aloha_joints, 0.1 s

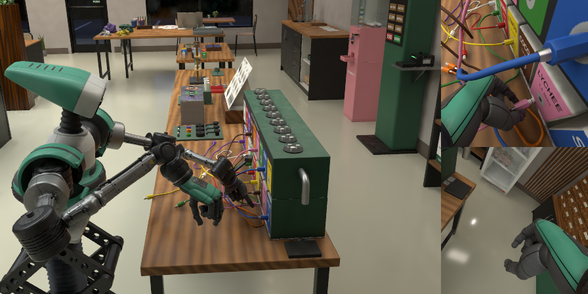R joints 99 83 -69 123 73 -83 48, 475 -328 263, 1 0 -100, 99 -17 1, 14, tips 15 27 124, 15 67 125, 7 43 74, -10 40 66, -21 39 59. L joints 74 25 -73 81 31 -99 153, 638 143 58, 50 -18 -85, 1 -98 21, 5, tips 19 -31 124, 16 -57 125, 7 -45 63, -10 -43 56, -22 -42 50. Torso joints 226. Base. Camera 469 -1383 875, 4 93 -36, 100 -5 -2
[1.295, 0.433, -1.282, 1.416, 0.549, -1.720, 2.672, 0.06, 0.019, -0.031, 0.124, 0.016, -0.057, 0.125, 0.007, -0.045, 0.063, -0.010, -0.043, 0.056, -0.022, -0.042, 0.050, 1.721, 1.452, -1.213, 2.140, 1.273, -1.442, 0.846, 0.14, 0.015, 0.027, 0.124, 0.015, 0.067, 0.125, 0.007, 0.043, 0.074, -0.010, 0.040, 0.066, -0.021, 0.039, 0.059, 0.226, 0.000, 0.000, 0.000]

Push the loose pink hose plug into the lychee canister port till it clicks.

[1.305, 0.408, -1.279, 1.360, 0.546, -1.697, 2.648, 0.00, 0.019, -0.043, 0.120, 0.018, -0.044, 0.120, 0.007, -0.045, 0.063, -0.011, -0.043, 0.056, -0.021, -0.042, 0.051, 1.722, 1.452, -1.213, 2.140, 1.273, -1.441, 0.846, 0.14, 0.015, 0.026, 0.124, 0.015, 0.067, 0.125, 0.006, 0.043, 0.073, -0.010, 0.040, 0.066, -0.021, 0.039, 0.060, 0.226, 0.000, 0.000, 0.000]
